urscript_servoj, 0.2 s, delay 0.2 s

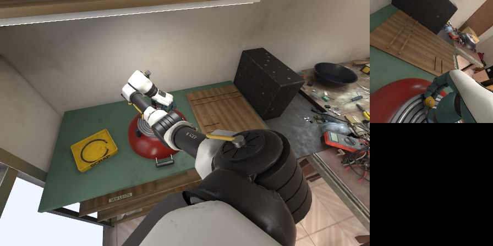R joints 47 14 42 -20 -112 124, 482 -456 129, 0 1 -100, -77 -64 0, 15, tips 13 32 124, 25 59 124, 7 64 125, -10 43 56, -22 42 51. Torso joints 455. Base. Head -51 51. Camera 40 -64 732, 40 -49 -78, -78 -63 0
servoj([0.8135, 0.2476, 0.7323, -0.3507, -1.9552, 2.1604])
rq_move(216)
set_thumb([0.013, 0.032, 0.124])
set_index([0.025, 0.059, 0.124])
set_middle([0.007, 0.064, 0.125])
set_ring([-0.010, 0.043, 0.056])
set_little([-0.022, 0.042, 0.051])
set_torso([0.455])
set_base([0.000, 0.000, 0.0000])
set_head([-0.8902, 0.8883])

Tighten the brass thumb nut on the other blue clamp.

servoj([0.8259, 0.2463, 0.7124, -0.3448, -1.9635, 2.1922])
rq_move(255)
set_thumb([0.021, 0.055, 0.116])
set_index([0.022, 0.049, 0.121])
set_middle([0.005, 0.046, 0.117])
set_base([0.000, 0.000, 0.0002])
